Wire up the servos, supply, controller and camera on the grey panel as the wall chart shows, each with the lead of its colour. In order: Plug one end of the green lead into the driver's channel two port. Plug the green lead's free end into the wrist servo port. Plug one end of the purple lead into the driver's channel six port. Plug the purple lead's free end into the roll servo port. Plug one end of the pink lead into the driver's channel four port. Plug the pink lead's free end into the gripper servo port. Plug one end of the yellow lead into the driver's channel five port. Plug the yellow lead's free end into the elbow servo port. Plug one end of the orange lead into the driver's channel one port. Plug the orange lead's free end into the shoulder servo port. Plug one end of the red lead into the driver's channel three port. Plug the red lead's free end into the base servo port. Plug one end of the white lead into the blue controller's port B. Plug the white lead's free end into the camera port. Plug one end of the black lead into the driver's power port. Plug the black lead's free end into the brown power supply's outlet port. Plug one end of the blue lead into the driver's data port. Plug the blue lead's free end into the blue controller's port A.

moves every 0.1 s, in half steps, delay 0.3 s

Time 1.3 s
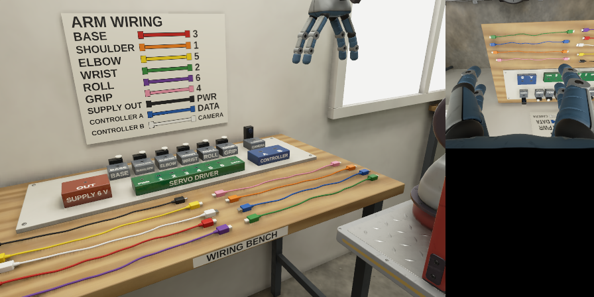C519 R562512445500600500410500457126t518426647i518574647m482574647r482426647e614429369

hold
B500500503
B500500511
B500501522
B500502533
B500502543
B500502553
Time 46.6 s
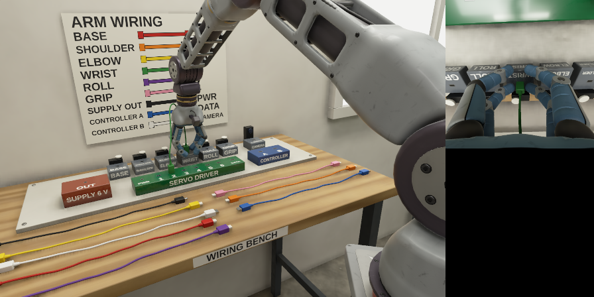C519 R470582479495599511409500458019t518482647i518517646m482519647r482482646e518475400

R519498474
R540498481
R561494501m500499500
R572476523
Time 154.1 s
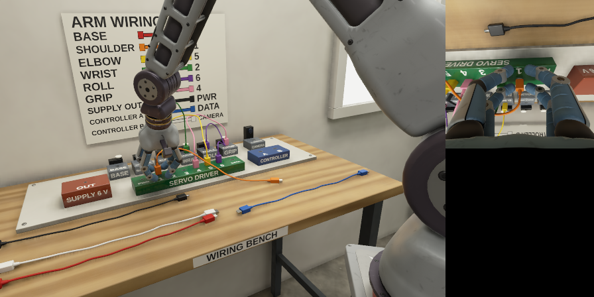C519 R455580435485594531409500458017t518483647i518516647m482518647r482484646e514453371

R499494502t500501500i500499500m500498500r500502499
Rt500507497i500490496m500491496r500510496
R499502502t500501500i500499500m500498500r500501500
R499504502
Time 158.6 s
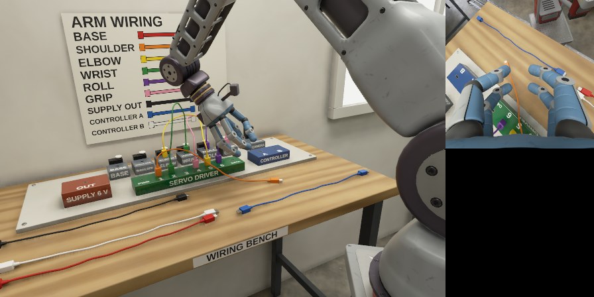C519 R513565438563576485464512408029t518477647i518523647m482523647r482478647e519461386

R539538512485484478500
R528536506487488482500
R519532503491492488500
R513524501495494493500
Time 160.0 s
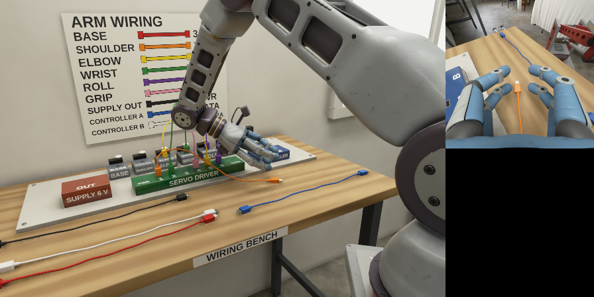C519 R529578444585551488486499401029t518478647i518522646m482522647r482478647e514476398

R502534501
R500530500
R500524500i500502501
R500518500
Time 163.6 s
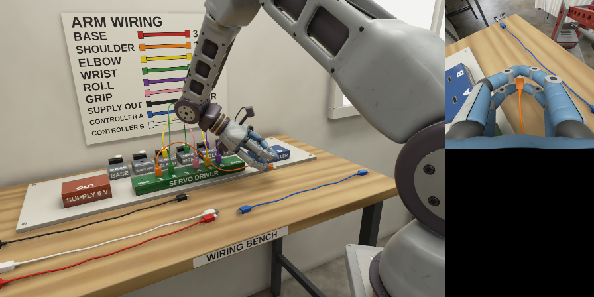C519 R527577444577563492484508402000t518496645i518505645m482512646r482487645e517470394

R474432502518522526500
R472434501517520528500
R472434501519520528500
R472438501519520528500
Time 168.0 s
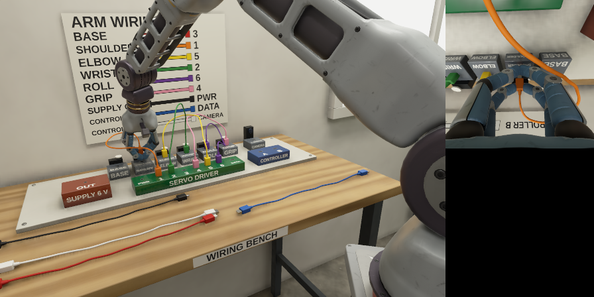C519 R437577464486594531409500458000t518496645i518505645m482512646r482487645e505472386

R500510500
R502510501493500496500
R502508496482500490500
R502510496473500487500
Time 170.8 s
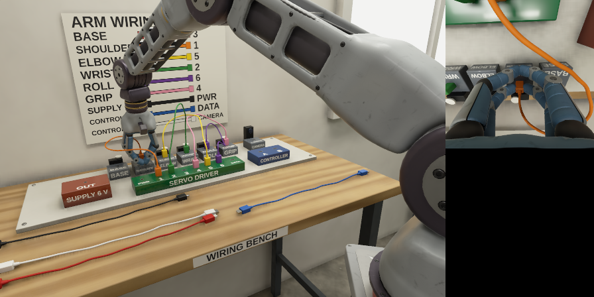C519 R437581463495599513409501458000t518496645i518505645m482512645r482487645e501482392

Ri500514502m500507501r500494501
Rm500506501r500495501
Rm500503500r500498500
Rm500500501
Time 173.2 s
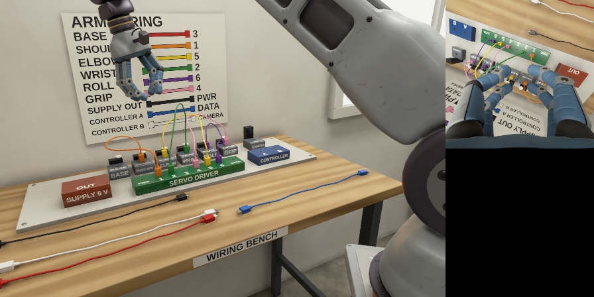C519 R451531445526596505434521428027t518478647i518521646m482521647r482479647e506466380

R533512452490474472500
R536514451492472473500
R534516450492472473500
R534518450492472473500
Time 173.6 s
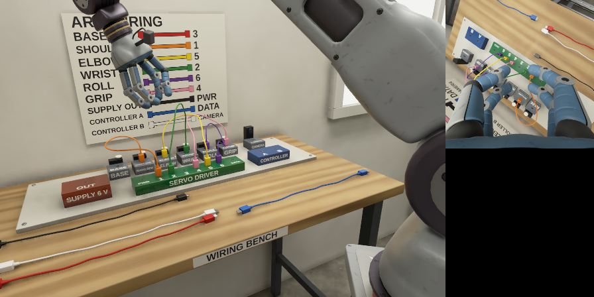C519 R459533435543590506454527415029t518477647i518522647m482523647r482477647e506461374

R531524451490472472500
R532524449492472473500
R530528450492474473500
R528534449492474473500
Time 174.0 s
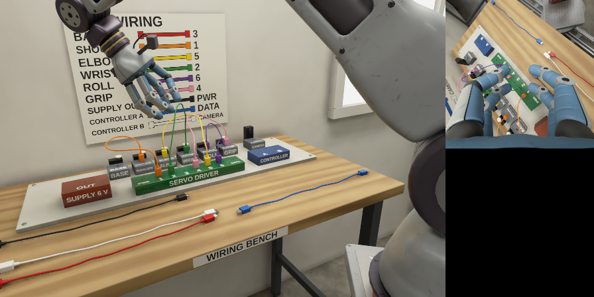C519 R467536425558581511478529407030t518477647i518523647m482523647r482477647e505458367

R527540451492472473500
R526542448492472473500
R523546449492472473500
R521550450489472474500
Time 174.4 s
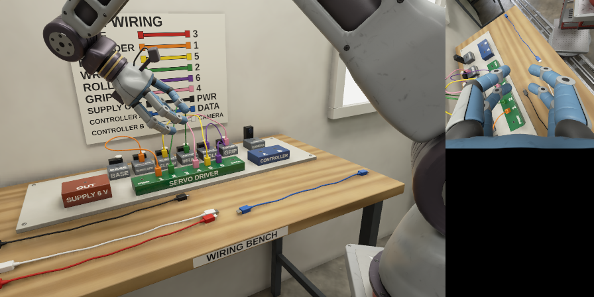C519 R473542415570569520503525403030t518477647i518523647m482523647r482477647e504456361

R522556452491474475500
R522562455492474473500
R524570461492474473500
R526576469491474475500
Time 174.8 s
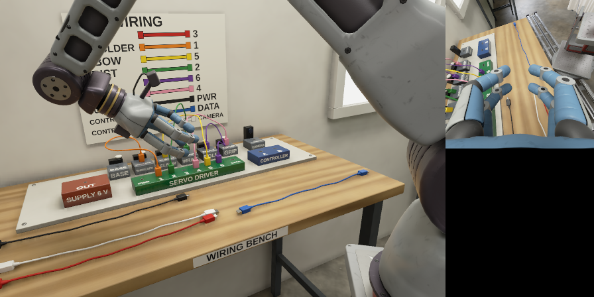C519 R478551405576556531527516405030t518477647i518523647m482523647r482477647e500457355

R527574480493478480500
R524568493494482485500
R519554499497488489500
R514536503497494494500
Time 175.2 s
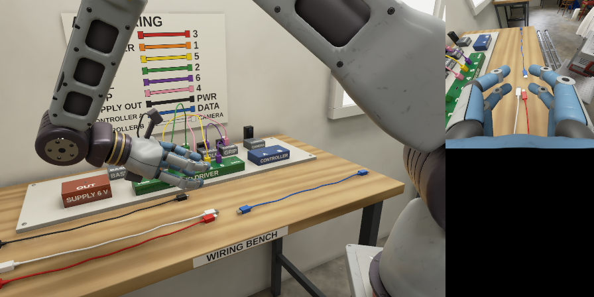C519 R484566398579544543546504411030t518477647i518523647m482523647r482477647e491463351

R507520504499496497500
hold
R500502500500500500500
hold
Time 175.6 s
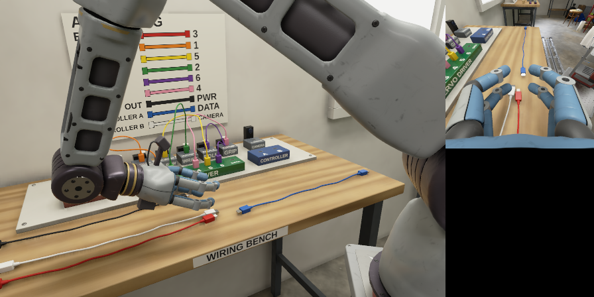C519 R487576398579539548553498415030t518477647i518523647m482523647r482477647e486470351

hold
R498500499r500501500
R494506494t500504500i500496500m500496500r500504500
R490514490502500501500t500508498i500489497m500489497r500511497
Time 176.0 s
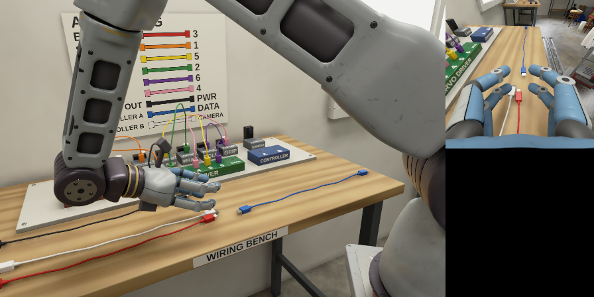C519 R488576398578539548553498415030t518477647i518523647m482523647r482477647e485470352

R484520487t500501500i500499500m500499500r500501500
R483526486502498501500t500502499i500498499m500497499r500503499
R486532488502498501500t500498501i500503501m500503501r500497501
R491534491i500501501m500501501
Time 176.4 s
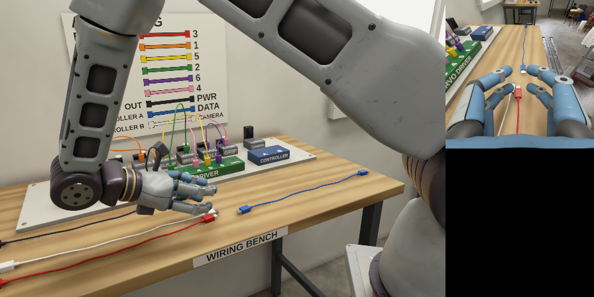C519 R486578396578539548553499415019t518482646i518517645m482517646r482483646e484472351

R496532495
R499528497
R500524500
R499516502
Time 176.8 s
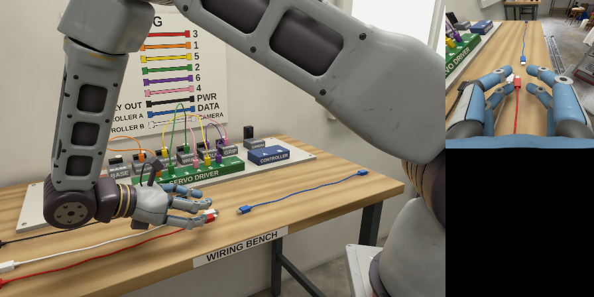C519 R483585394578539549554500416022t518481647i518519646m482519646r482481646e480477350

R502508508
R505502512
R507500516
R510500515
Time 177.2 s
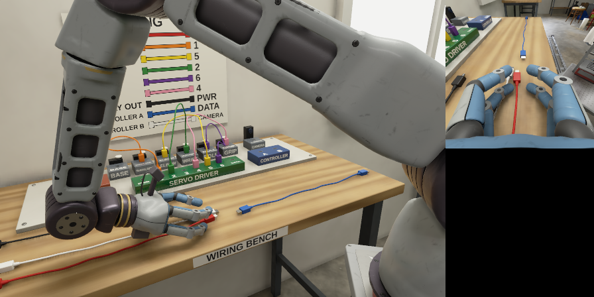C519 R483589394578539549554500416023t518480647i518519647m482519647r482481646e478480350

R511500513
R510500508
R507502504
R506502501
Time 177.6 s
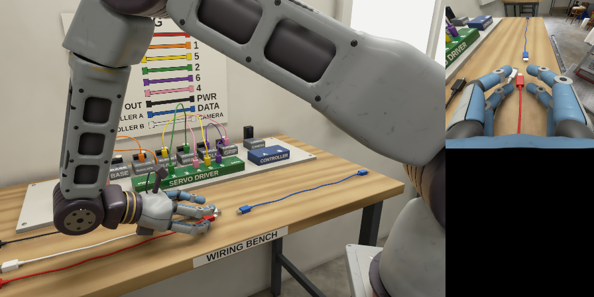C519 R485589397578539549554500416023t518480647i518519647m482519647r482481646e478480352

hold
hold
Rt500502500i500498500m500498500r500501500
Rt500505500i500495500m500495500r500504500
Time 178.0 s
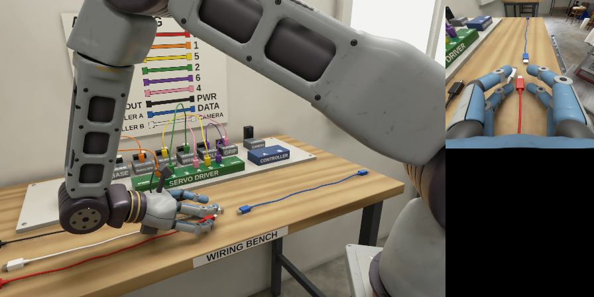C519 R487589398578539549554500416023t518480647i518519647m482519647r482481646e479480353

Rt500505500m500495500
Rt500505500i500495500m500495500r500504500
Rt500505500i500495500m500495500r500504500
Rt500505500i500495500m500499500r500505500
Rt500505500i500495500r500499500
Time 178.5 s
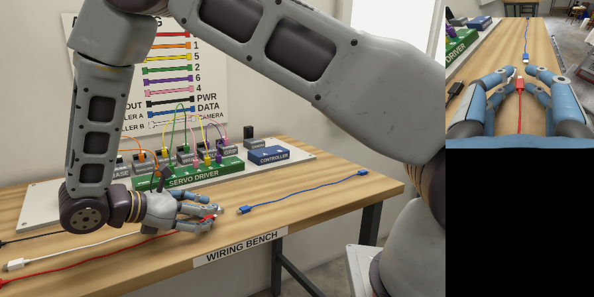C519 R487589398578539549554500416015t518485647i518516647m482516647r482484646e479480353

Rt500505500i500495500r500499500
Rt500505500i500495500m500499499
Rt500505500i500495500
Rt500505500i500494500
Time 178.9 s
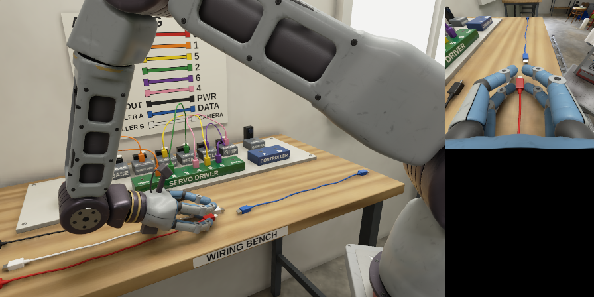C519 R487589398578539549554500416004t518490647i518510647m482515647r482485647e479480353

Rt500506500i500493500
Rt500503498i500496498m500498499r500503499
Rt500511494i500484492m500486495r500515495
Rt500522487i500469481m500471486r500530486
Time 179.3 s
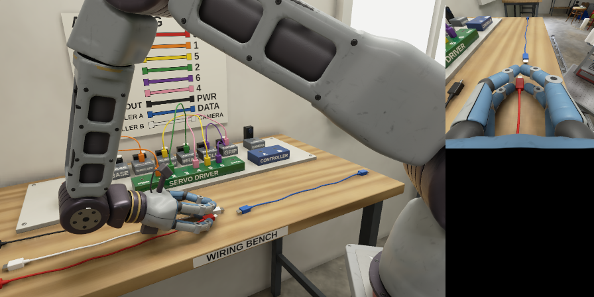C519 R487589398578539549554500416000t518495648i518508648m482515647r482484647e479480353

Rt500531480i500458468m500459474r500541474
Rt500532478i500456465m500458471r500542471
Rr500542472
R502496501501500503500t500530479m500459472
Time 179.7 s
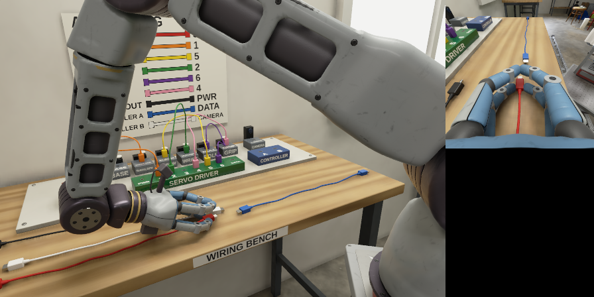C519 R487589398578539549554500416000t518496647i518506648m482513646r482486646e479480353

R507484504502504505500
R512472507503508511500
R518464508505514516500
R524460511507518520500
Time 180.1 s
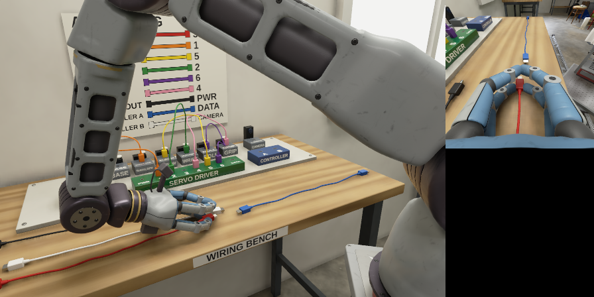C519 R487589398577540549554501416000t518498646i518506648m482512646r482487646e479479353

R528462515507520524500
R532464517508522527500
R534470517509524530500
R535474519509524530500
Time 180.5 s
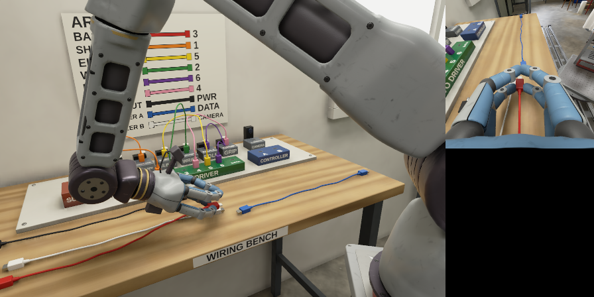C519 R491582400577547543544510411000t518498646i518506648m482512646r482487646e486471355

R535478519509524530500
R533482518509526530500
R532484517509526530500
R533486518509524530500
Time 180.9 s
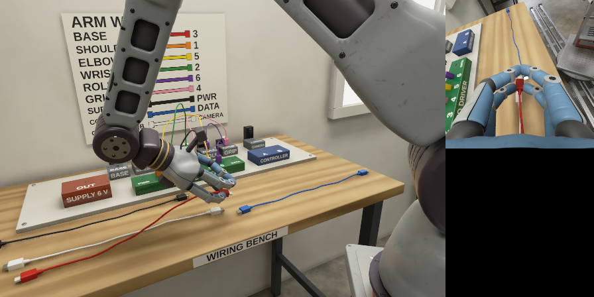C519 R498576404572561534525523406000t518498646i518506648m482512646r482487646e498459358

R532488517509524530500
R532490517509524530500
R529492518509524530500
R526492519509524530500
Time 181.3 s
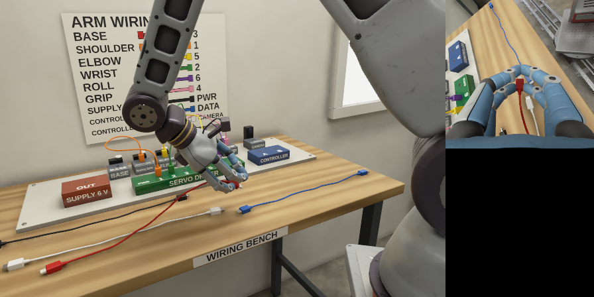C519 R505573407562574526501532405000t518498646i518506648m482512646r482487646e511451360

R522492519509524530500
R517492519509524530500
R513492518509524530500
R507494520509524530500
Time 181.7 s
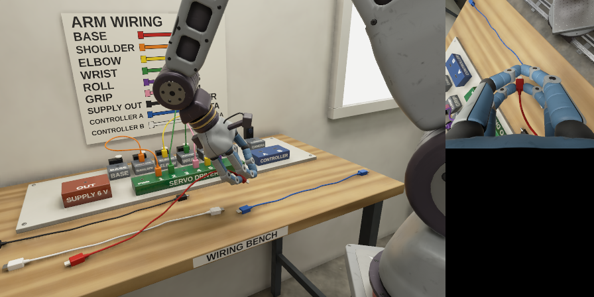C519 R510572411549584521478536409000t518498646i518506648m482512646r482487646e522444360

R500494521509524530500
R493494521509524530500
R484494521509524530500
R474496522509524530500
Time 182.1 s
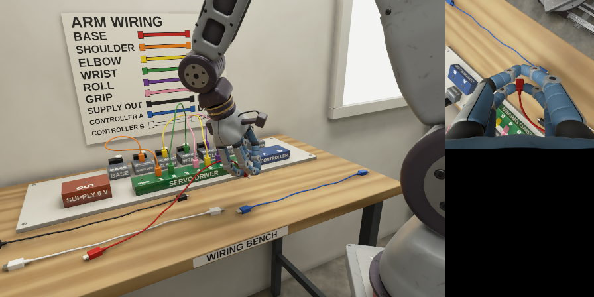C519 R512570415534592519455534418000t518498646i518506648m482512646r482487646e532440359

R460498524509524530500
R447498526509524530500
R437500527509524530500
R430502532510524531500
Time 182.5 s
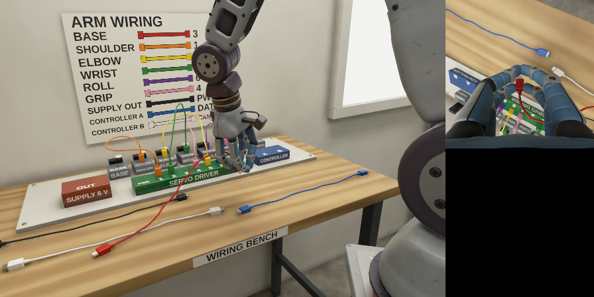C519 R507570419517596521434527429000t518498646i518506648m482512646r482487646e537438358

R422504539510524531500
R418506546509522530500
R418512553507518524500
R425516557506514519500
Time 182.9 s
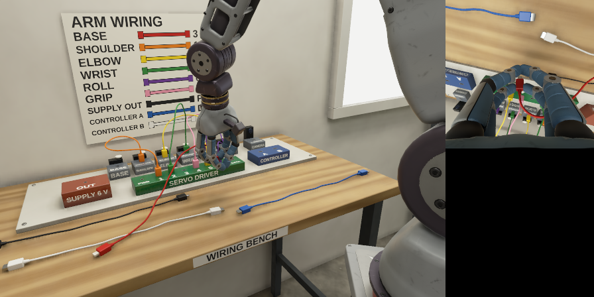C519 R493570426501597526419516444000t518498646i518506648m482512646r482487646e536439360

R441520554502510513500
R459522546502506508500
R475520534
R486514522
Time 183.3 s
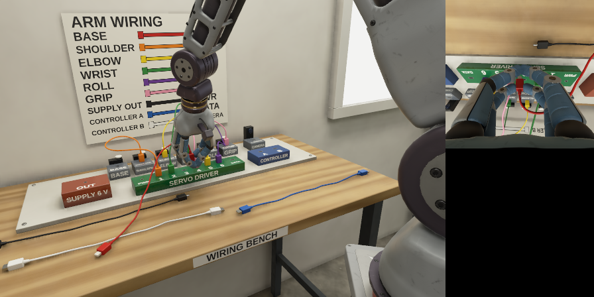C519 R477572437489595531411504455000t518498646i518506648m482512646r482487646e529444367

R494506511
R498502504
hold
hold
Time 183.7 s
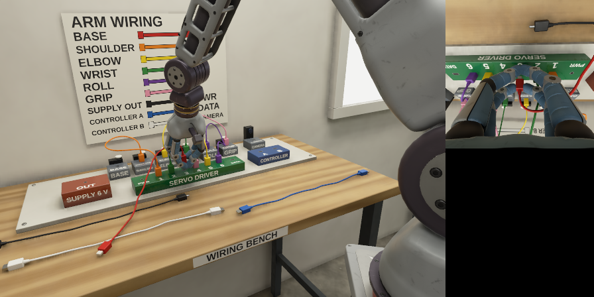C519 R472576443488594532410503457000t518498646i518506648m482512646r482487646e524449373

hold
hold
hold
R501504498499502502500
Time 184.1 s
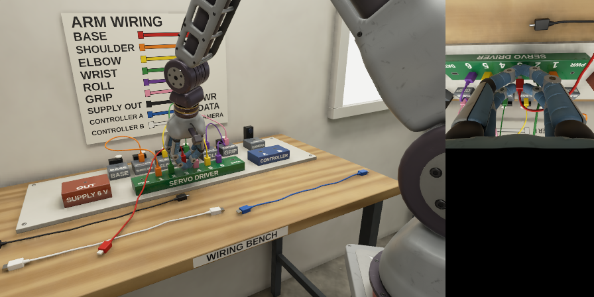C519 R471576443487594532410503457000t518498646i518506648m482512646r482487646e524450373

R501506498
R500510500501502503500
R500510500
R500512500
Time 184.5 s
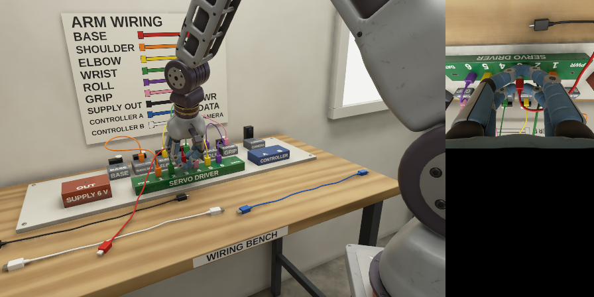C519 R472577443487594531409502458000t518498646i518506648m482512646r482487646e524450373

R500512500
R500512500
R501510498
R502512496
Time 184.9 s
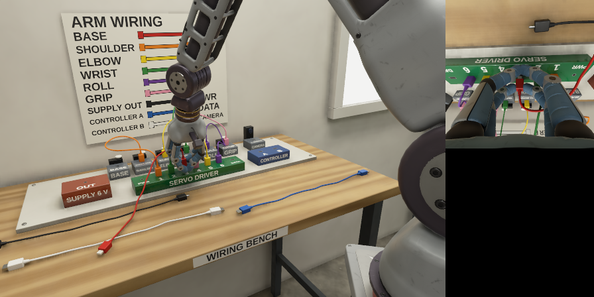C519 R472579443486594532409501458000t518498646i518506648m482512646r482487646e523450374

R502512496
R501508498498500499500
hold
hold
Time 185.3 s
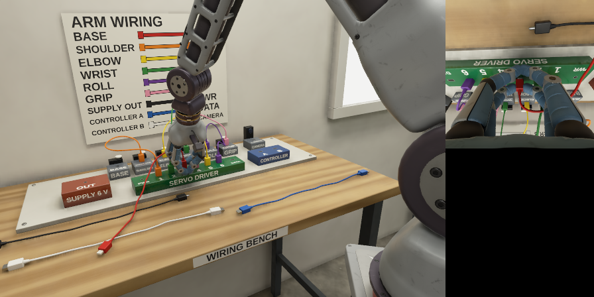C519 R472580443486594533409501458000t518498646i518506648m482512646r482487646e522451374

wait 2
R501504498t500523484i500463474m500465479r500535479
R500500500t500505494i500485490m500483492r500517492
Rt500489500i500506498m500501500r500500499
R500500500t500487500i500511499m500505500r500497500
Ri500511501m500505501r500497501
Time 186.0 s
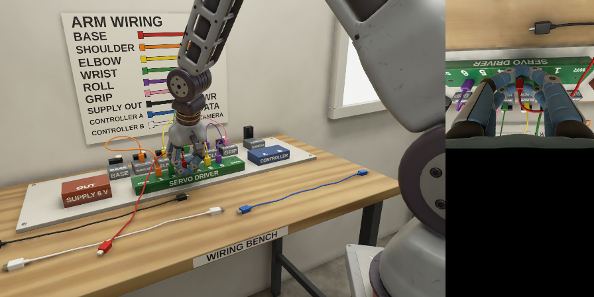C519 R472580443486594532409501458000t518498646i518507648m482512646r482487646e522451374

R500498500t500494501m500505501r500497501
R500496500
R500490500
R500488500499498502500t500503500i500496500m500497500r500504500
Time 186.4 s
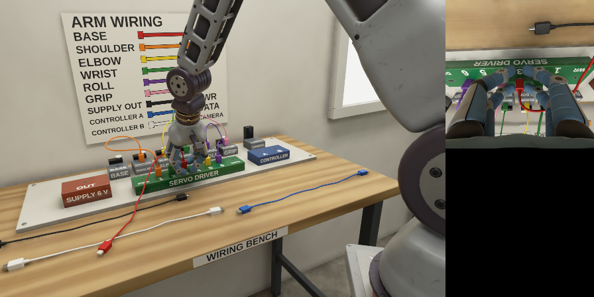C519 R472580443486594532409501458013t518485646i518514646m482515646r482484646e522451374

R499488502t500505500i500495500m500495500r500506500
R499492502499500502500t500505500m500494500
R499496502t500507497i500489496m500489496r500511496
Rt500501500i500499500m500498500r500502500
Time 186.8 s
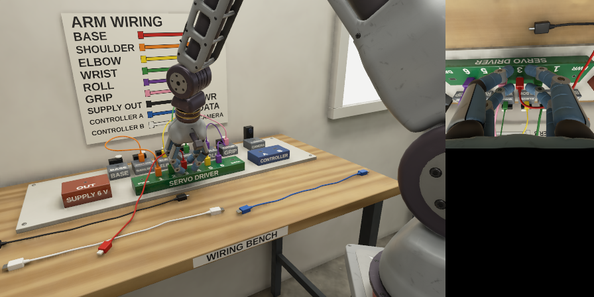C519 R472579443486594531409501458016t518484647i518516647m482517647r482483647e523450374

R499502502
R499506502r500498501
R500510500r500498501
R500514500m500501500
